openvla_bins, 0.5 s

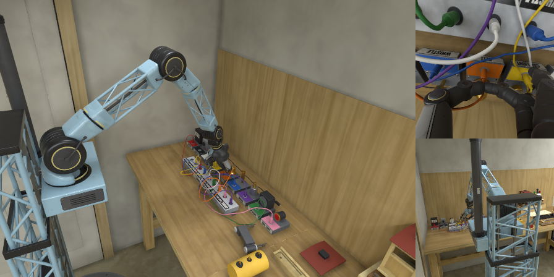R 96 173 1587, 26 73 63, -56 -42 72, 0, tips 0 -11 159, 30 94 176, 0 6 162, -30 98 175. Base. Camera 973, 5 -88 -47

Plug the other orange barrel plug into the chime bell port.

127 140 134 126 127 130 0 128 128 128 128 128 128 128 128 128 128 128 128 128 128 128
